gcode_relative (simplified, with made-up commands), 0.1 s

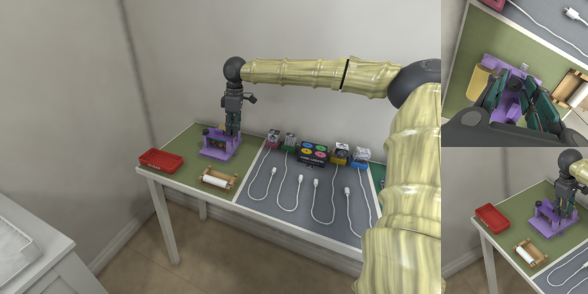R 741 -383 114, 0 0 -100, -76 65 0, 35. Base. Head -25 34. Camera 131 -39 496, 75 -35 -56, -42 -91 0

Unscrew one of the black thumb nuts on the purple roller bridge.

G91 G1 X0.6 Y0.2 Z0.3 A0.0 B0.0 C0.0 S0.0
